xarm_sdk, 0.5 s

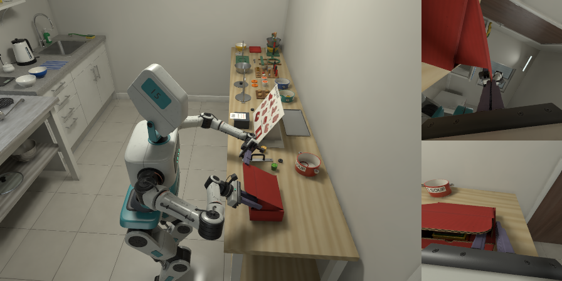R 538 -135 113, 86 -3 -50, -6 -100 -4, 22. L 494 79 181, -20 -97 10, 50 -2 87, 2. Base. Camera 313 -1010 1166, -1 80 -61, 100 0 0
right.set_servo_cartesian([537.5, -134.6, 113.0, -174.9, -59.6, -8.0])
right.set_gripper_position(146)
left.set_servo_cartesian([493.6, 79.0, 180.8, 83.7, 29.3, -14.9])
left.set_gripper_position(13)
base.move(0.0, 0.0, 0.0)

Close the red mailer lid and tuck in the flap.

right.set_servo_cartesian([500.5, -150.5, 137.4, -174.9, -59.6, -8.1])
left.set_servo_cartesian([493.3, 79.0, 180.7, 83.6, 29.3, -15.0])
left.set_gripper_position(0)
